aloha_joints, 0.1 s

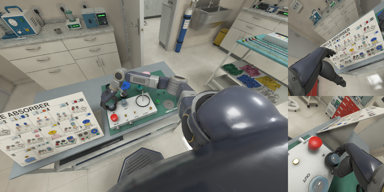R joints 29 62 -80 78 88 -66 -49, 488 -15 73, 0 1 -100, 2 100 1, 48, tips 12 17 124, 24 83 125, 5 77 124, -10 43 56, -22 42 51. L joints -91 -66 146 124 83 -114 16, 319 371 309, 0 0 -100, -100 0 0, 96, tips 15 12 123, 21 -106 124, 4 -106 125, -13 -107 122, -28 -104 102. Torso joints 558. Base. Head -30 54. Camera 97 -36 630, 51 -30 -81, -50 -86 0
[-1.580, -1.160, 2.547, 2.170, 1.444, -1.986, 0.278, 1.00, 0.015, 0.012, 0.123, 0.021, -0.106, 0.124, 0.004, -0.106, 0.125, -0.013, -0.107, 0.122, -0.028, -0.104, 0.102, 0.510, 1.086, -1.397, 1.353, 1.545, -1.158, -0.860, 0.50, 0.012, 0.017, 0.124, 0.024, 0.083, 0.125, 0.005, 0.077, 0.124, -0.010, 0.043, 0.056, -0.022, 0.042, 0.051, 0.558, 0.000, 0.000, 0.000, -0.528, 0.941]

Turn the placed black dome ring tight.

[-1.581, -1.160, 2.545, 2.169, 1.443, -1.985, 0.277, 1.00, 0.015, 0.012, 0.123, 0.021, -0.106, 0.124, 0.004, -0.106, 0.125, -0.013, -0.107, 0.122, -0.028, -0.104, 0.102, 0.510, 1.086, -1.398, 1.354, 1.545, -1.159, -0.858, 0.58, 0.014, 0.012, 0.124, 0.024, 0.088, 0.125, 0.005, 0.082, 0.124, -0.010, 0.043, 0.057, -0.021, 0.042, 0.051, 0.558, 0.000, 0.000, 0.000, -0.528, 0.941]
